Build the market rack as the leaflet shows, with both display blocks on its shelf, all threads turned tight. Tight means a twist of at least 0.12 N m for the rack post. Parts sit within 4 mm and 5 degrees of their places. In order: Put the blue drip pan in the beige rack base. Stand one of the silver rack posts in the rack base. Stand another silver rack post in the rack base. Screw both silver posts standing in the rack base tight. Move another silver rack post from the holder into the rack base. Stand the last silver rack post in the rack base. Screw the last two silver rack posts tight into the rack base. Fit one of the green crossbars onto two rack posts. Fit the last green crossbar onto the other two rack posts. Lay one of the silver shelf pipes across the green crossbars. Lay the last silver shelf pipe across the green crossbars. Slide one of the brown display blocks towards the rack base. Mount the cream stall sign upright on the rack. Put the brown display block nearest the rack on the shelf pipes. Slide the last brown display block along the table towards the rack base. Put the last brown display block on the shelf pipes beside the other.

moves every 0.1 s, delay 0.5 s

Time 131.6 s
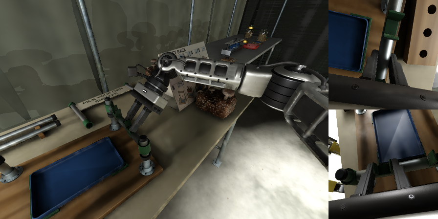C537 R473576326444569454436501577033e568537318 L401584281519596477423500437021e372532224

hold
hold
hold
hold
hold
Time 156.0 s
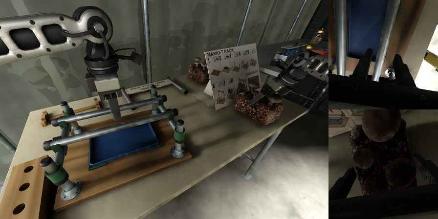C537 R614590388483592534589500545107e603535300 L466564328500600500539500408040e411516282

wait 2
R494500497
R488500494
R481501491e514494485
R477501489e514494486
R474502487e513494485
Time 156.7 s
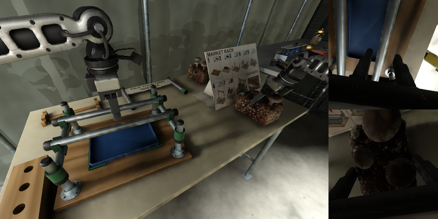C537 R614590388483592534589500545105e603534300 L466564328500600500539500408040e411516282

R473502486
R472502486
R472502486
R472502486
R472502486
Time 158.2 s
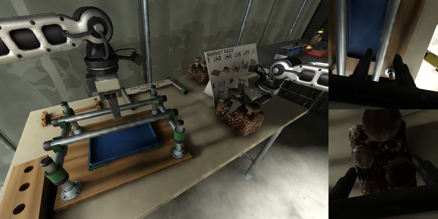C537 R581589371484592535590498544105e616531285 L466564328500600500539500408040e411516282

R478503489
R481503490
R488503493
R494503496499500501505
hold
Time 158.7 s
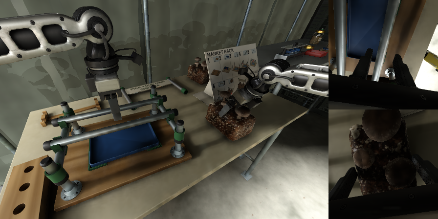C537 R567589364484592536590498544105e616531286 L466564328500600500539500408040e411516282

R498502499
hold
hold
hold
R499489500
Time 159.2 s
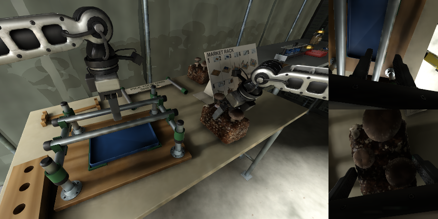C537 R563590362484592535590499544110e616531286 L466564328500600500539500408040e411516282

R499476500e500492499
R500464499e501489497
R501460495
R504461485
R507464474500500500460
R510471461500500500460
R512478454499500500460
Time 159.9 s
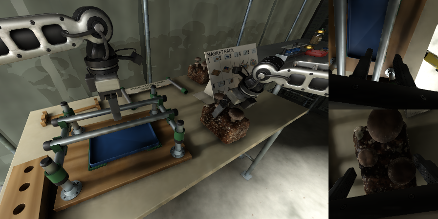C537 R562583362483592535590499544110e616528285 L466564328500600500539500408040e411516282

R511486455499500500460
R509492463499499500463
R505497479
R502499493500500500500
hold
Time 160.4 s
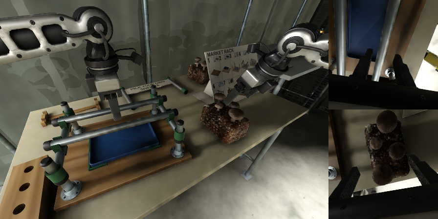C537 R566565348483592535590499544070e622529274 L466564328501600500539500408040e411516282

hold
B499500499
B493500492
B482500480
L501499499 B468501466
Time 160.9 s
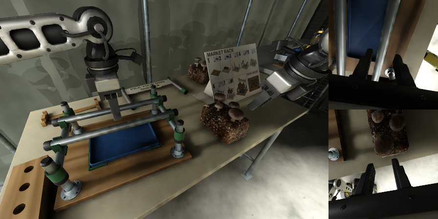C537 R569561336483592535589500545033e625533266 L466564328501600500539500408040e411516282

B455502453
R501499498 L502499499 B445503443
B440503437
R501500499 B437504434
R500500500 B437504434
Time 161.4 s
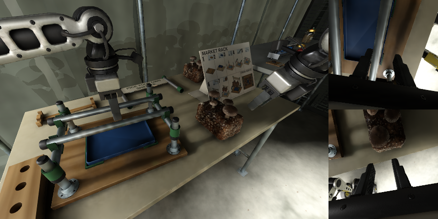C537 R569561336483592534589500545033e625533266 L466564328501600500539500408040e411516281

B441504437
B448503444
B457502454
B469501467
L499501500 B482500481
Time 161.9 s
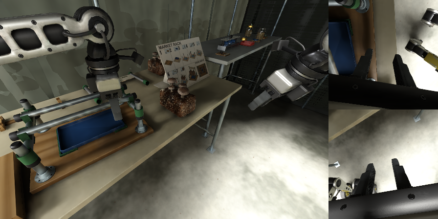C537 R569561336483592535589500545033e625533266 L466564329500600500539500408040e411516282

R498501502 L498501501 B496500491
R498501502 L498501501 B510500489
B525500476
L501501502 B537499461
R501501501 B548497448
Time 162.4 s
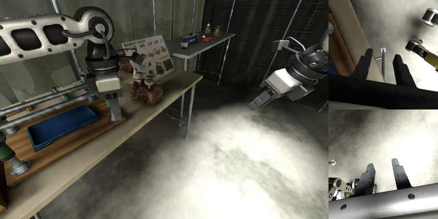C537 R569561336483592535589500545033e625533267 L466564328500600500539500408040e411516282

B556496439
R501501500 B561496433
B562496432
R501500500 B561496433
B557497438
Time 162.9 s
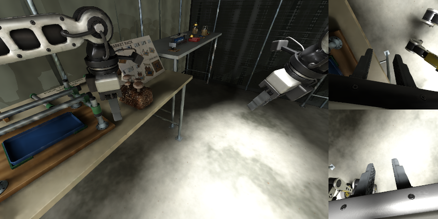C537 R569561336483592535589499545033e625533267 L466564329501600500539500408040e411516282

B549498446
B539498458
R499499499 B526499471
B513500486
R499499499 L499499498 B504500499
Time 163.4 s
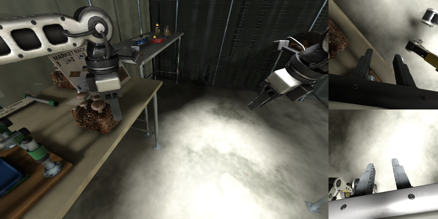C537 R569561336483592535589500545033e625533266 L466564328500600500539500408040e411516282

R499499499 B502500510
B506500520
B511500528
R499501501 B515500537
L499500500 B518501545
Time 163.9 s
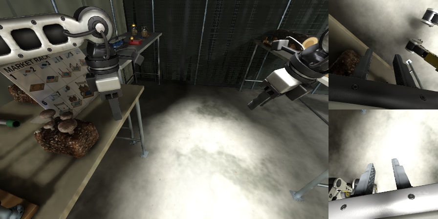C537 R569561336483592535589500545033e625533266 L466564328500600500539500408040e411516282

R499500501 B520501552
B523501559
B525502565
L499501500 B527502570
B528502575
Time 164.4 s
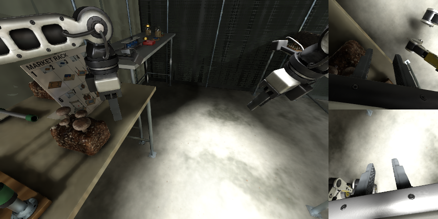C537 R569561336483592535589500545033e625533267 L466564328500600500539500408040e411516282

B530502579
R499500500 B531502581
B531502582
B531503583
B531503582
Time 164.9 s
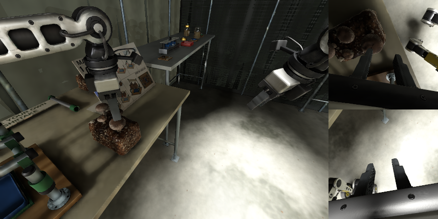C537 R569561336483592535589500545033e627533262 L465564328500600500539500408040e413516283

B531502580
B530502578
B529502575
B527502570
B524501565
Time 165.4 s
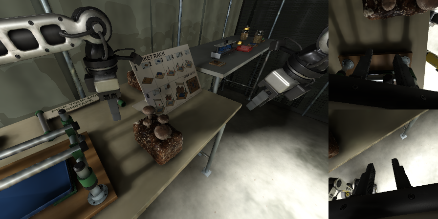C537 R568561336483592535589500545033e627533262 L465564328501600500539500408040e413516283

B522501559
B519501552
R501500500 B517501544
L501499500 B514500536
B510500527
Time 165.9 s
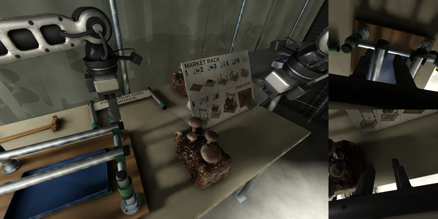C537 R568561336483592534589500545033e626532263 L465564328501600500539500408040e412516282

R501500499 L501500500 B507500518
B504500509
L501500500
R501500500
hold
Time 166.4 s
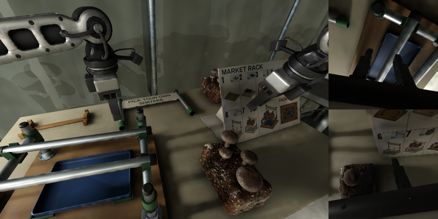C537 R569561336483592535589500545033e625533266 L466564328501600500539500408040e411516282

hold
hold
L501500500
L504500499500501498500
L509501499499502495500e500500500
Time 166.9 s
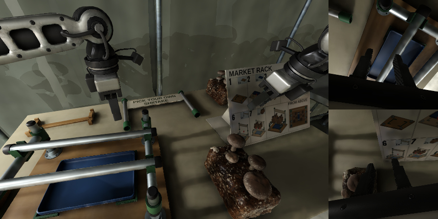C537 R569561336483592535589500545033e625533267 L466564328500600500539500408040e411516282

L516501498499504491500e500497499
L522500496499505488500e500496499
L528498495499505485500e499496498
L533495496499505482500e500496499
L538492496499505479500e500494498
L541488497500504476500e499493497
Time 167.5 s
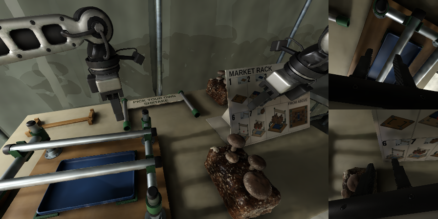C537 R569561336483592535589500545033e625533267 L470564328508600499536496407040e411516282

L543482499501502473500e498494497
L543477503502499472500e498494497
L541472508503496471500e499494497
L537467514504493471500e499493496
L529464522504488471500e498493496
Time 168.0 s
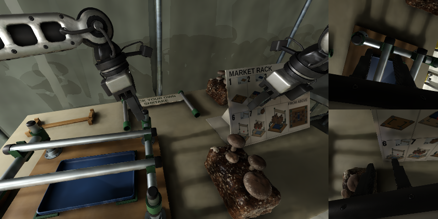C537 R569561336483592535589500545033e625533267 L488561326541591496524485404040e411513281

L521463530505484473500e498493496
L511464538506479475500e498493496
L500468545506475479500e498492495
L487473549505472482500e498492495
L476480550503470486500e499493496
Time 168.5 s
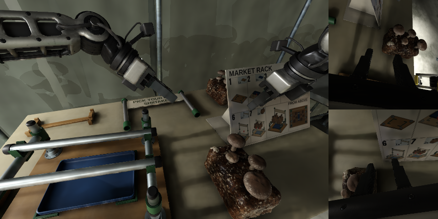C537 R569561336483592535589500545033e625533267 L508545332581558507524479405040e411509279

L466488549502468491500e498493495
L458496545500468494500e499493496
L452503539499468497500e499493496
L446511534496468501500e500493496
L445514526495470503500e500494496
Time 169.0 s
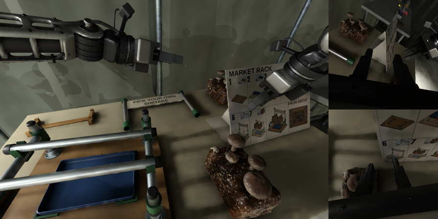C537 R569561336483592535589500545033e625533267 L504529358580524555560473425040e410505277

L448516517494473504500e500494496
L452518510493477505500e500495497
L457517505492480505500e500495497
L463516501493483505500e501496498
L471513499494486504500e501497498
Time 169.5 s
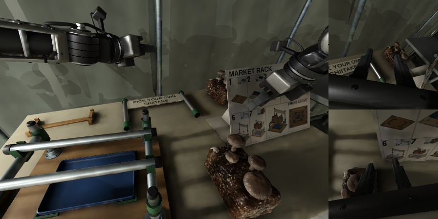C537 R569561336483592535589500545033e625533267 L477533375538527588591471470040e410501275

L478510498495490503500e501497499
L486506498497494502500e500498499
L493503499498497502500e500499500
Le501500500
L501500500500500500500
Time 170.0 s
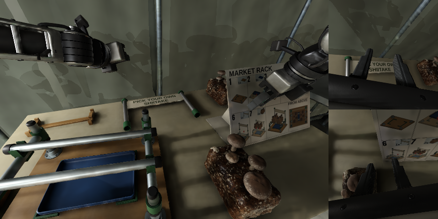C537 R569561336483592535589500545033e625533267 L459541377508539592597476501040e410499273

hold
hold
R499500500
R496499501500498501500
R490498502501495503500
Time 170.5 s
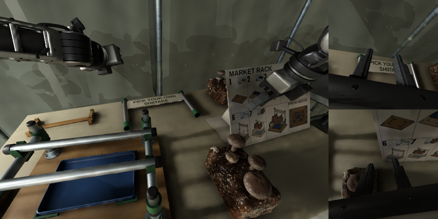C537 R569561336483592535589500545033e625533267 L455543376502543590597479508040e410499273

R482495503502491506500
R474492504503488509500
R467489505503485511500
R461485505505483514500
R456479506507482517500
R452472506509481519500
